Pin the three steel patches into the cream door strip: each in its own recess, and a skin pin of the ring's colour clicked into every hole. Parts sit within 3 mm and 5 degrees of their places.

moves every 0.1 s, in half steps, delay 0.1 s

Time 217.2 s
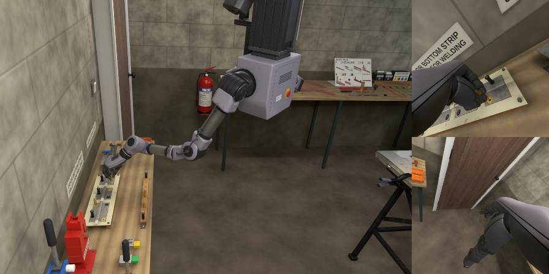C528 R550669758500600500422500563096t515488623i526605624m505606625r484606622l460602603e645650724 L391744596489599496595512528001t516462623i521448624m505445626r488457556l472459551e495687573

L499508502
L501510498498500499500
L501512498
L500510500
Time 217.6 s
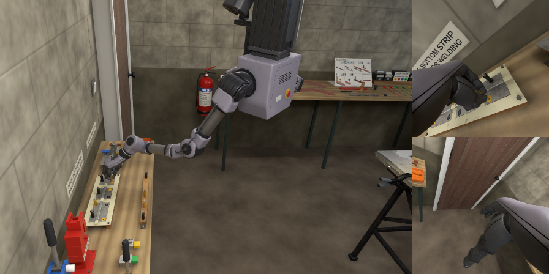C528 R550669758500600500422500563096t515488623i526605624m505606625r484606622l460602603e645650724 L391745596492599490596511527001t516462623i521448624m505445626r488457556l472459551e493686577

L503514499t500477491m500517490
Lt501474489i499510496m500519489
Lt502471487i499512495m500520488
L503506499t502470485i499512494m500521487
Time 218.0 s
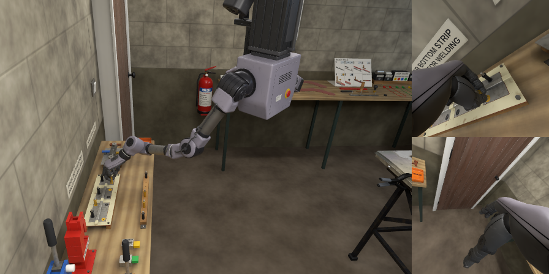C528 R550669758500600500422500563096t515488623i526605624m505606625r484606622l460602603e645650724 L391747596491599490596511527001t515462624i521448624m505445626r488457556l472459551e493686577

hold
Lt502470485
L504508498
L507514497
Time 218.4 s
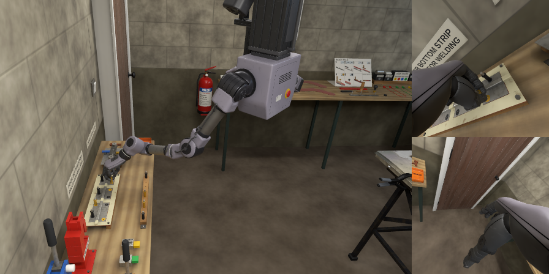C528 R550669758500600500422500563096t515488623i526605624m505606625r484606622l460602603e645650724 L391747596491599490596511527000t516462623i521448624m505445626r488457556l472459551e493686577

L508520495
L509524497
L512528496i499512495m500522486
L516532494
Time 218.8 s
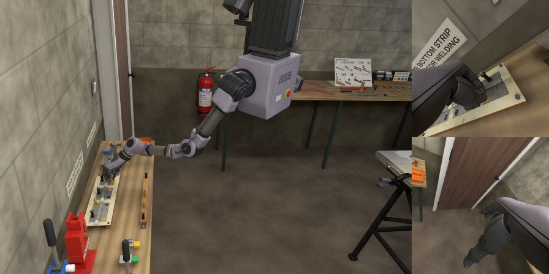C528 R550669758500600500422500563096t515488623i526605624m505606625r484606622l460602603e645650724 L391748596490599490596512527000t516461623i521448624m505445625r488457556l472459551e493686577

L516532494t504469484i499514493m500518490
L513526494
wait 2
L510520495
L508514495
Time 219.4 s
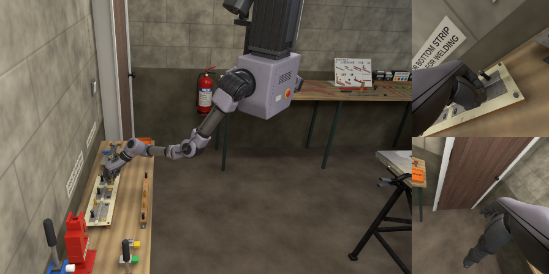C528 R550669758500600500422500563096t515488623i526605624m505606625r484606622l460602603e645650724 L391749596490599490596512527000t516461623i521448624m505444625r488457556l472459551e494686577

L505508496
L502504497
L498498499
L497494501
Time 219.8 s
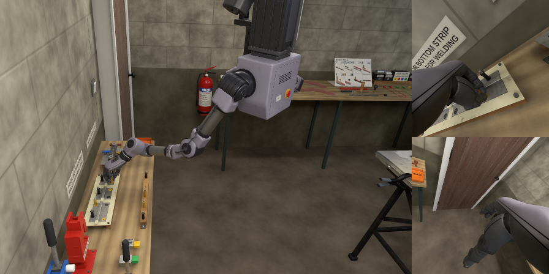C528 R550669758500600500422500563096t515488623i526605624m505606625r484606622l460602603e645650724 L391748596491599490596511527000t516461623i521448624m505444626r488457556l472459551e493686578

L497494501t503473487i499512495m500518491
Lt502477490i499510496m500515493
Lt503474488i499512495m500517491
Lt503471486i499514494m500519490
Lt502476489i499511495m500515492
Lt501492497i500504498m500505498
L498498499t500501500i500499500m500499500
Li500499500
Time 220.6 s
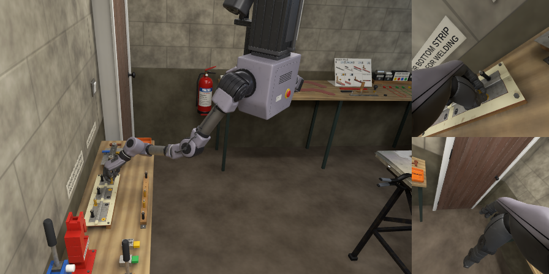C528 R550669758500600500422500563096t515488623i526605624m505606625r484606622l460602603e645650724 L391748596492599490596511527001t516462623i521448624m505444626r488457556l472459551e493686578

Li500499500m500499500
L500502500t500500499i500499500m500499500
L500502500t500501499i500497500m500497499
L500498500t500506500i501491500m500492499r500501503l500501502
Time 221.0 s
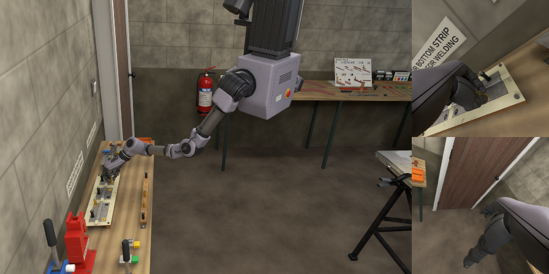C528 R550669758500600500422500563096t515488623i526605624m505606625r484606622l460602603e645650724 L391748596492599490596511527006t516465624i521446625m505442627r488457556l472459551e493686578

L500492500t499510500i501489500m500491499r500503506l500501504
L501476498t499508501i501491501m500494500r500503507l500501504
L507460497t499503501m500498500r500502506l500501504
L526456486r500500504l500501504
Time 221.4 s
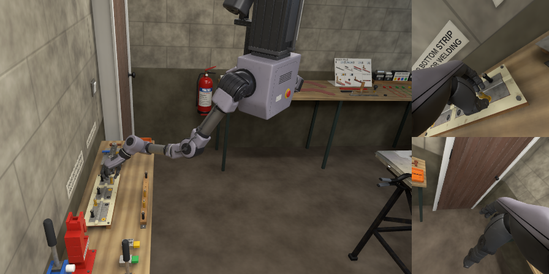C528 R550669758500600500422500563096t515488623i526605624m505606625r484606622l460602603e645650724 L391744596491599490596511527025t515474624i522434625m505433626r489460562l472460555e493686577

L552464472502500501500l500501503
L577482459503500502500l500501503
L591496452504500501500r500500501
L587504454m500501500l500501501
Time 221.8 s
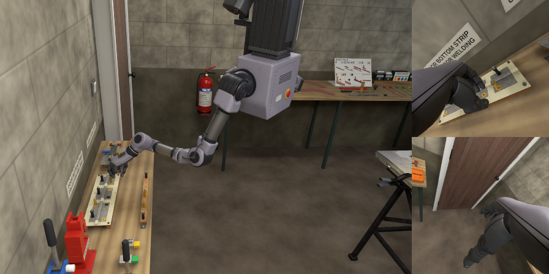C528 R550669758500600500422500563096t515488623i526605624m505606625r484606622l460602603e645650724 L404738590490599492596512527025t515473625i522434625m505433626r489460565l473462559e503690565

L579504456502500501500
L582504455503500502500
L588504453504500501500
L591508452504500501500
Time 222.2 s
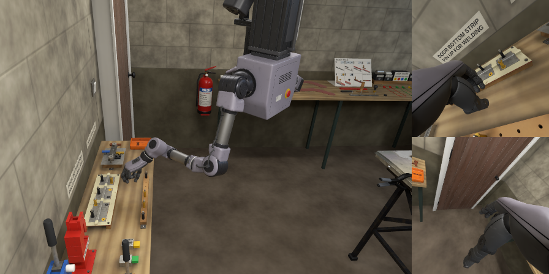C528 R550669758500600500422500563096t515488623i526605624m505606625r484606622l460602603e645650724 L422738580489599494595512527024t515473625i522434625m505434626r489460566l473463560e519691548

L584514455504500501500
L557528471
L522538488
L507542497
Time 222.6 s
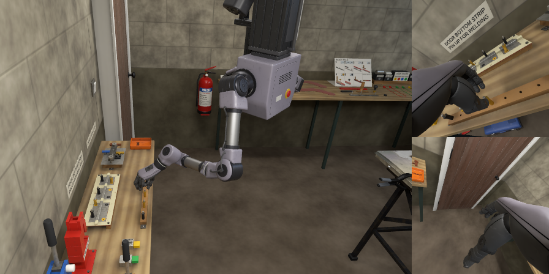C528 R550669758500600500422500563096t515488623i526605624m505606625r484606622l460602603e645650724 L437743572488599497595512527024t515473625i522434625m505434626r489460566l473463560e533687534

L501538498500500500500
L500524500
hold
hold
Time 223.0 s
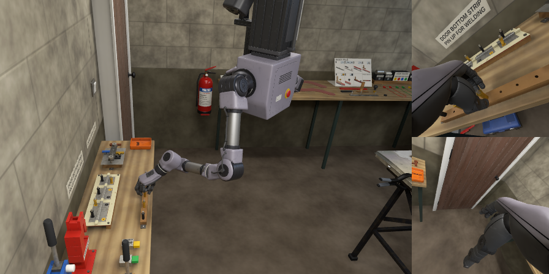C528 R550669758500600500422500563096t515488623i526605624m505606625r484606622l460602603e645650724 L438749572488599496595512527024t515473625i522434625m505434626r489460566l473463560e535688537

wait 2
Lt500496500i500504500m500504500
Lt500494500i499506500m500506500
Lm500506500
Lt500495500i499506500m500506500
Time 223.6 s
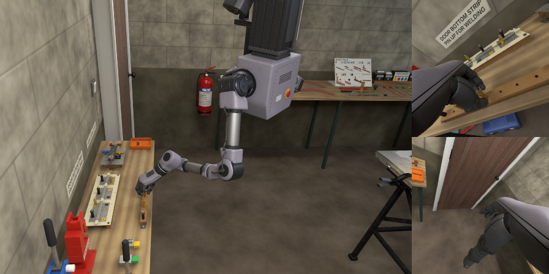C528 R550669758500600500422500563096t515488623i526605624m505606625r484606622l460602603e645650724 L438749572488599496595512527015t515469625i522438626m505438626r489460566l473463560e535688537

Lt500495500i499506500m500506500
Lt500495500i499506500m500506500
Li499507500
Lt501492498i500504499m500504498
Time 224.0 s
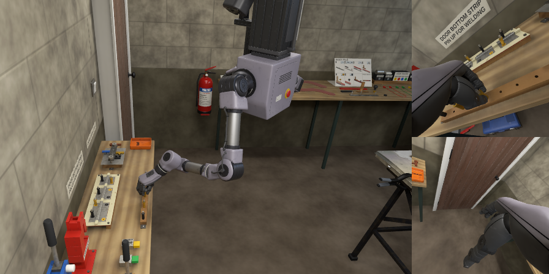C528 R550669758500600500422500563096t515488623i526605624m505606625r484606622l460602603e645650724 L438749572488599496595512527006t515465625i521444626m505444626r489460566l473463560e535688537

L500502500t502479491i499510495m500509494r500500498l500500498
Lt504467484i499515492m500515491r500500497
L500490500t504466482i499517491m500516490l500500497
L499470502t504468484r500500497
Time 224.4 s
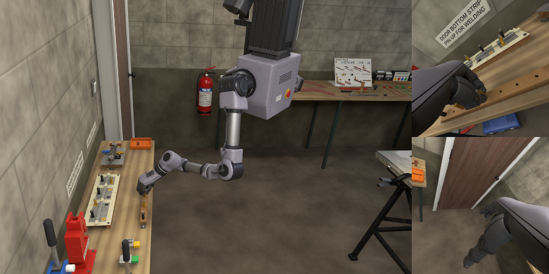C528 R550669758500600500422500563096t515488623i526605624m505606625r484606622l460602603e645650724 L438749572488599496595512528002t515462624i521445625m505445625r489460564l473463558e535688537

L484460502m500517491r500500497l500500498
L461462508l500500498
L436470513r500500497l500500498
L419486518
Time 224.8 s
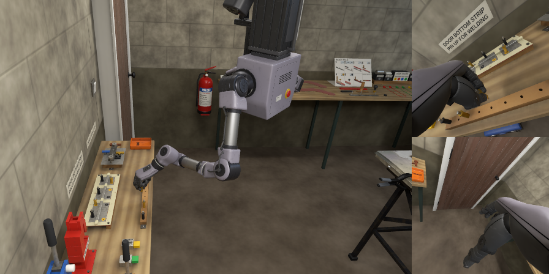C528 R550669758500600500422500563096t515488623i526605624m505606625r484606622l460602603e645650724 L434742572488599497595512527001t515461624i521445625m505445625r489460561l473463555e531687535

L414494518m500517490r500499497l500499498
L421496518
L425498516
L421498518r500499499l500499498
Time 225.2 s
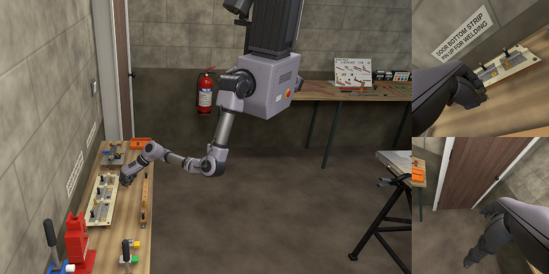C528 R550669758500600500422500563096t515488623i526605624m505606625r484606622l460602603e645650724 L414740577489599497595512527001t515461624i521446625m505445625r488459557l473462553e516689543

L415496521
L413496520
L431506514
L461520508
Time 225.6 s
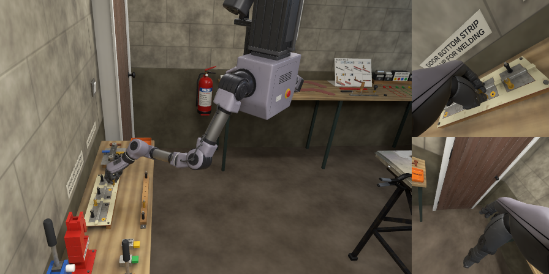C528 R550669758500600500422500563096t515488623i526605624m505606625r484606622l460602603e645650724 L398740580489599497595512527001t515461624i521446625m505445625r488458556l472461551e502688555

L488524504
L496514502
hold
hold
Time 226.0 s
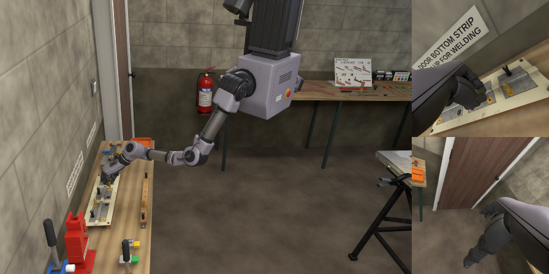C528 R550669758500600500422500563096t515488623i526605624m505606625r484606622l460602603e645650724 L392743582489599496595512528001t515461624i521446625m505445625r488458556l472461551e497687560

hold
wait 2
L500504500497500501500
L500508500496500499500
L502510501
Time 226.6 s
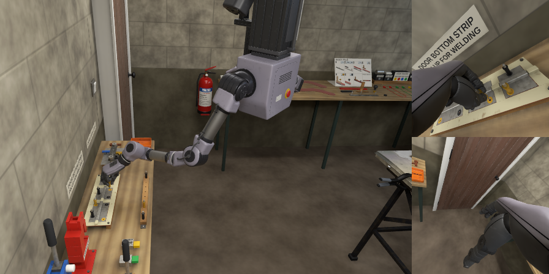C528 R550669758500600500422500563096t515488623i526605624m505606625r484606622l460602603e645650724 L393744581488599496595513527001t515461624i521446625m505445625r488458556l472461551e497687560

L502510501
L501510498
L500508500t503469484r500499499l500499500
L501510498
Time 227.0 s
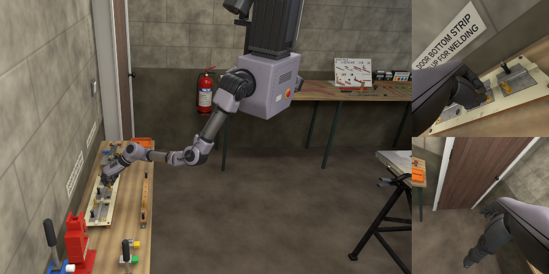C528 R550669758500600500422500563096t515488623i526605624m505606625r484606622l460602603e645650724 L393745582489599495595513527001t515461624i521446625m505445625r488458556l472461551e497687562

L503512499
L503512499
hold
hold
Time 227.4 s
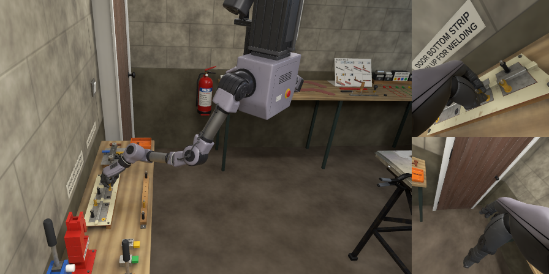C528 R550669758500600500422500563096t515488623i526605624m505606625r484606622l460602603e645650724 L393747582488599494595513527001t515461624i521446625m505445625r488457556l472460551e497687562

hold
L504510498
L507516497
L509520497
L509524497
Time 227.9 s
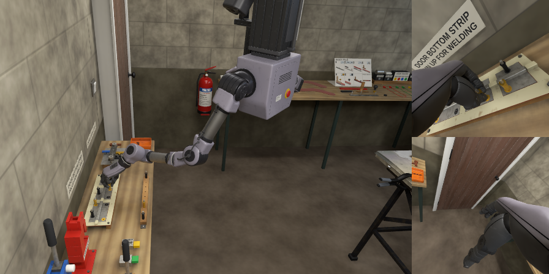C528 R550669758500600500422500563096t515488623i526605624m505606625r484606622l460602603e645650724 L393747581488599495595513527001t515461623i521445625m505445625r488457556l472460551e497687562

L512528496t503470485m500518490
L512530496
L512524496499498497500
Lt504469484m500517491
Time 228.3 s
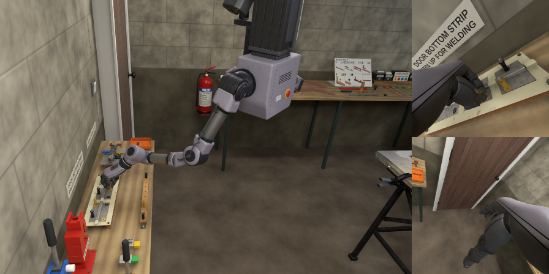C528 R550669758500600500422500563096t515488623i526605624m505606625r484606622l460602603e645650724 L393749581487599495595514527001t515461623i521445625m505444625r488457556l472460551e498688562

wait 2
L510518495
L508514495
L504508498
L501502498
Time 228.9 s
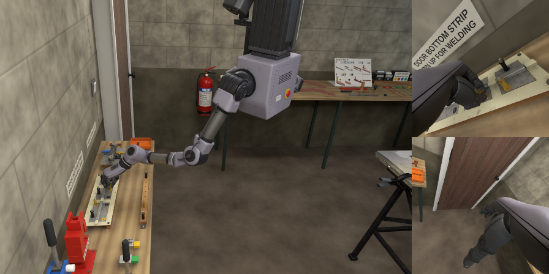C528 R550669758500600500422500563096t515488623i526605624m505606625r484606622l460602603e645650724 L393749582488599494595513527001t515460623i521445625m505444625r488457556l472460551e498688563

L500498500
L497494501
L497494501
hold
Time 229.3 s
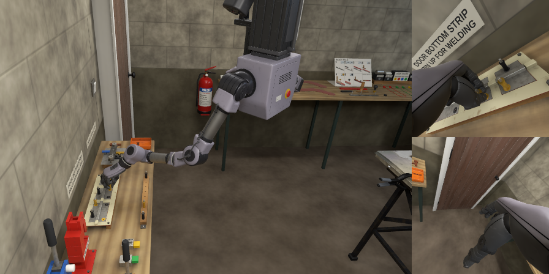C528 R550669758500600500422500563096t515488623i526605624m505606625r484606622l460602603e645650724 L393748582489599494595512528001t515460623i521445625m505444625r488457556l472460551e497688563

hold
Lt502484494i499509497m500509496
L497498501t500499500i500501500m500501500
Lt500501500i500499500m500499500
hold
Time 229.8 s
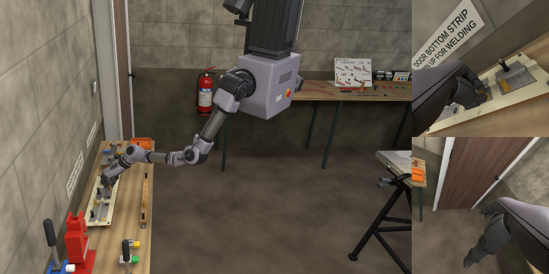C528 R550669758500600500422500563096t515488623i526605624m505606625r484606622l460602603e645650724 L393748582489599494595512528004t515463624i521444626m505444626r488457556l472460551e497687563

Lt500499499i500499499m500499499
Lt500499499m500499499
L500498500t500503499i500495499m500495499
L501492498t500508500i501491501m500491500r500502505l500501504
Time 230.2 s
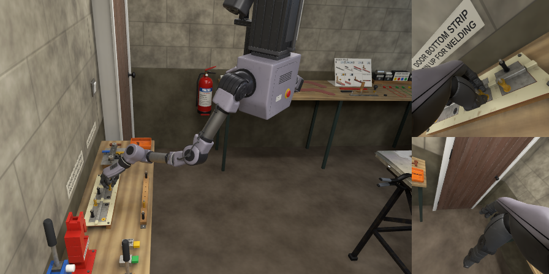C528 R550669758500600500422500563096t515488623i526605624m505606625r484606622l460602603e645650724 L393748582489599494595512528007t515464624i521443625m505441625r488457556l472460551e497687563

L501476498t500510500i501492501m500492500r500501505
L504462498t500506501m500496500r500501505l500501505
L518458490r500501505l500501504
L537464476m500501500r500501505l500501504
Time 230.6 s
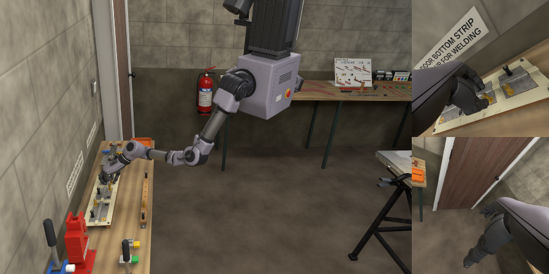C528 R550669758500600500422500563096t515488623i526605624m505606625r484606622l460602603e645650724 L393743581488599494595513528024t515473624i522434625m505433625r488458560l473461555e497687561

L560480460r500501504
L578494451502500501500
L584504448
L579504449
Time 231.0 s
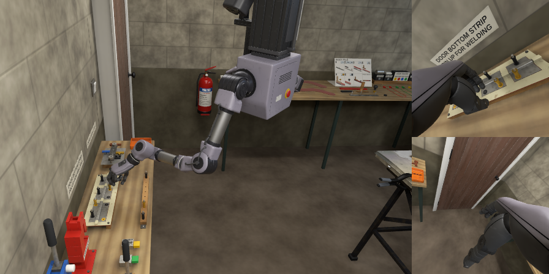C528 R550669758500600500422500563096t515488623i526605624m505606625r484606622l460602603e645650724 L408738572488599495595513528024t515473624i522434625m505434625r489460566l473462559e507687545

L570502455
L569504457501500498500
L575504451503500499500
L580504447
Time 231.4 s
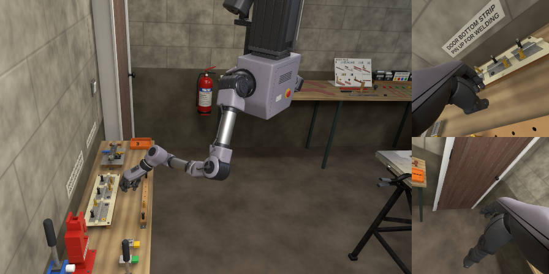C528 R550669758500600500422500563096t515488623i526605624m505606625r484606622l460602603e645650724 L421738564488599495595513528024t515473624i522434625m505434625r489460566l473462559e519682528

L576510449
L562518460
L540530476
L515538491
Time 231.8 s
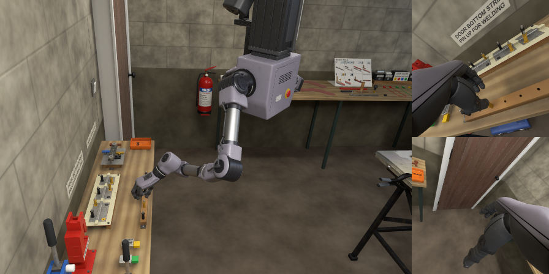C528 R550669758500600500422500563096t515488623i526605624m505606625r484606622l460602603e645650724 L439741552488599496595513528024t515473624i522434625m505434625r489460566l473462559e529672513

L503540499
L501536498
L500522500
hold
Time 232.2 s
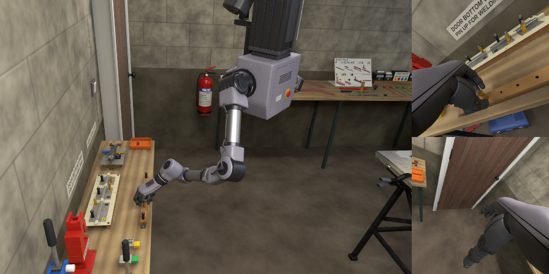C528 R550669758500600500422500563096t515488623i526605624m505606625r484606622l460602603e645650724 L440749552488599496595513528024t515473624i522434625m505434625r489460566l473462559e532675517

hold
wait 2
Lt500496500i500504500m500503500
Lt500495500i499506500m500505500
Lt500495500
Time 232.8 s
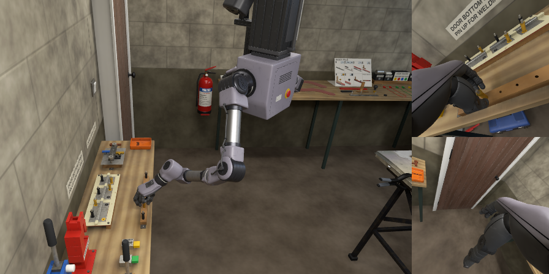C528 R550669758500600500422500563096t515488623i526605624m505606625r484606622l460602603e645650724 L440749552488599496595513528020t515471624i522436626m505435625r489460566l473462559e533676517

Lt500495500i499506500m500505500
Lt500496500i499506500m500505500
Lt500496500i499506500m500505500
Lt500495500i499507500m500505500
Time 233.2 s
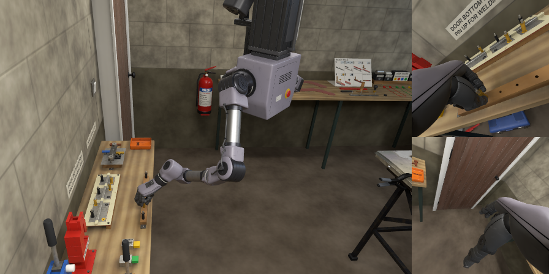C528 R550669758500600500422500563096t515488623i526605624m505606625r484606622l460602603e645650724 L440749552488599496595513528009t515466624i521443626m505441625r489460566l473462559e533676517

Lt500500499i500502499m500505500
Lt501488495i499507496m500505497r500500499l500500499
Lt503474489i499512494m500510494r500500497l500500497
Lt505465483i499517492m500514491
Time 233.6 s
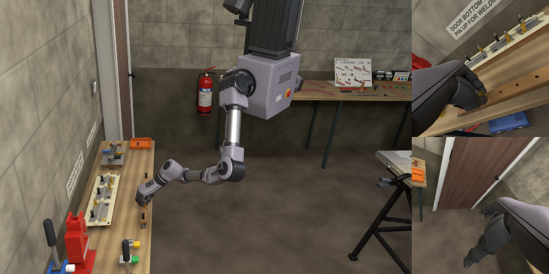C528 R550669758500600500422500563096t515488623i526605624m505606625r484606622l460602603e645650724 L440749552488599496595513528003t515464624i521447625m505445625r489460565l473462559e533676517

Li499516493r500500497l500500498
L500490500t504469484m500515491r500500497l500500498
L500470500m500516491l500500498
L487458491t504470485r500500497l500500498
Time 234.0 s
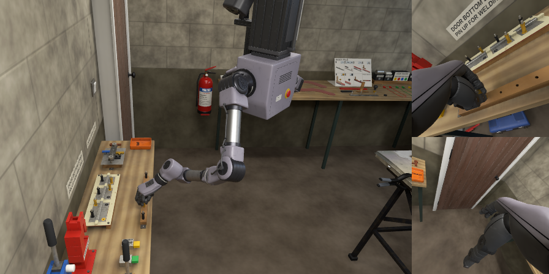C528 R550669758500600500422500563096t515488623i526605624m505606625r484606622l460602603e645650724 L440748552488599496595513528000t515461623i521448625m505443625r489460561l473462555e532675517

L464462479
L441474466m500517490r500499497l500499498
L426486456
L424494455
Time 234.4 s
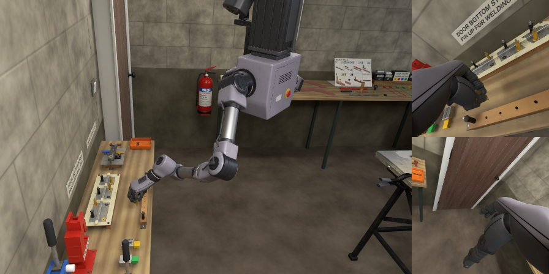C528 R550669758500600500422500563096t515488623i526605624m505606625r484606622l460602603e645650724 L430741546488599496595513528000t515461623i521448625m505443625r488459558l473461553e523668509

L430496461502500501500r500499498l500499498
L433498461
L429498458
L422496454
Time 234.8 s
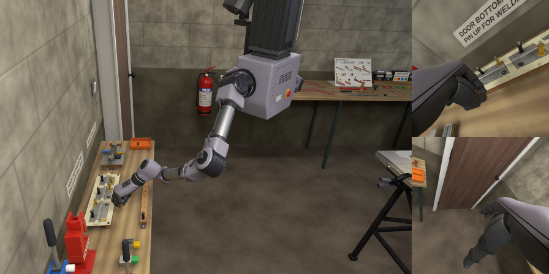C528 R550669758500600500422500563096t515488623i526605624m505606625r484606622l460602603e645650724 L417740538488599497595512528000t515461623i521448625m505443625r488458556l472460551e512663509

L420496455
L438506464
L464520479
L487524491
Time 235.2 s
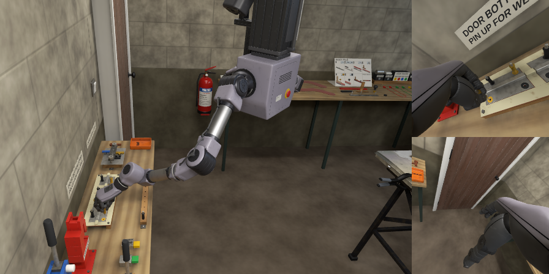C528 R550669758500600500422500563096t515488623i526605624m505606625r484606622l460602603e645650724 L399741528488599497595512528000t515461623i521448625m505443625r488458556l472460551e503665514

L498514499
hold
hold
hold
hold
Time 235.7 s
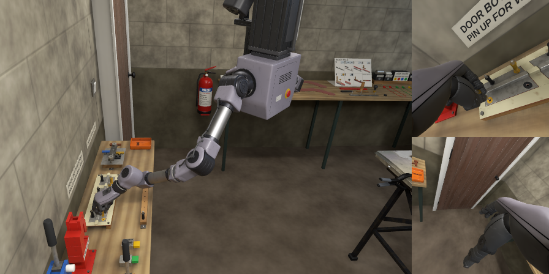C528 R550669758500600500422500563096t515488623i526605624m505606625r484606622l460602603e645650724 L399743528488599497595513528000t515461623i521449625m505443625r488458556l472460551e502668517

Li499514493m500518489r500499500l500499500
L499504502499500497500
L498508503498500496500
L498510503498500496500
L500510500
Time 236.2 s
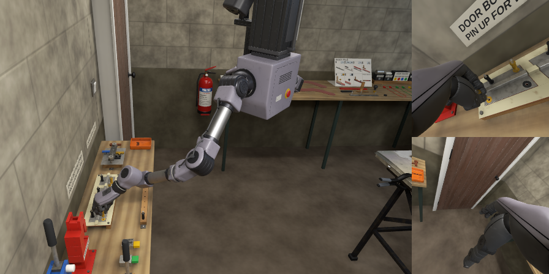C528 R550669758500600500422500563096t515488623i526605624m505606625r484606622l460602603e645650724 L398744528489599496595511528000t515461623i521449624m505444625r488457556l472459551e502669518

L501508498
L500508500
L500510500
L503512499
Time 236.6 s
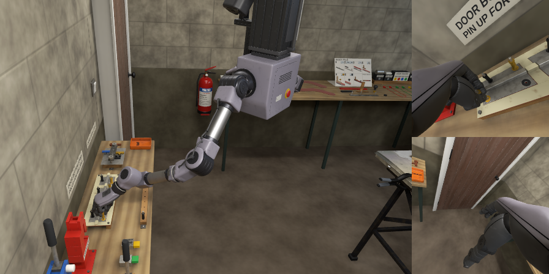C528 R550669758500600500422500563096t515488623i526605624m505606625r484606622l460602603e645650724 L398746528490599496595511528000t515461623i521449624m505444625r488457556l472459551e501670520

hold
L503508499
hold
hold
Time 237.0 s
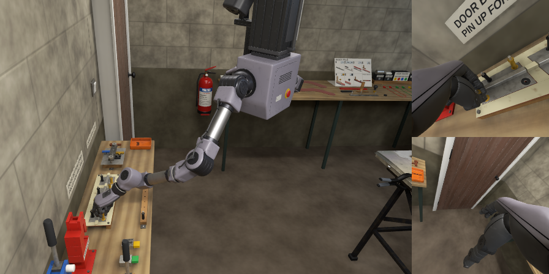C528 R550669758500600500422500563096t515488623i526605624m505606625r484606622l460602603e645650724 L398747528490599496595511528000t515461623i521449624m505444625r488457556l472459551e501671521

L504510501
L506514499t504471486i499513494
L508516498500500500500
L508520498
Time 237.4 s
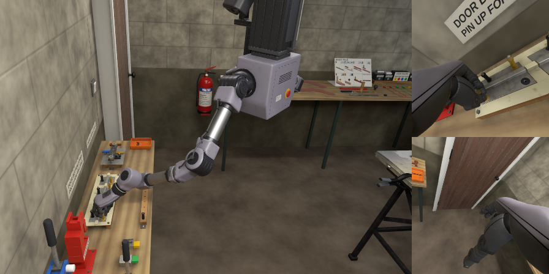C528 R550669758500600500422500563096t515488623i526605624m505606625r484606622l460602603e645650724 L398747528490599496595511528000t515461623i521449624m505444624r488457556l472459551e501671521

L511524498
L511526498
L511524498t504470485i499515493m500515492
hold
